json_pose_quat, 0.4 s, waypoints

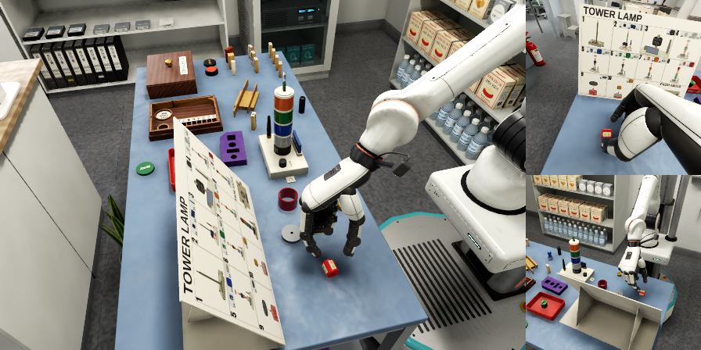R 576 100 76, -3 44 -90, 95 -27 -16, 24, tips 22 35 177, 21 99 178, 9 62 105, -14 57 93, -31 55 85. Base. Camera 806 457 710, -16 -68 -71, -97 25 -2
{"arm": {"position": [0.576, 0.100, 0.076], "rotation": [0.190, -0.788, -0.572, -0.122], "gripper": 0.024, "thumb": [0.022, 0.035, 0.177], "index": [0.021, 0.099, 0.178], "middle": [0.009, 0.062, 0.105], "ring": [-0.014, 0.057, 0.093], "little": [-0.031, 0.055, 0.085]}, "base": [0.000, 0.000, 0.000]}

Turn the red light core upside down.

{"arm": {"position": [0.576, 0.090, 0.065], "rotation": [0.221, -0.656, -0.693, -0.200], "index": [0.021, 0.098, 0.178], "middle": [0.009, 0.062, 0.106], "ring": [-0.014, 0.057, 0.094], "little": [-0.030, 0.055, 0.085]}}
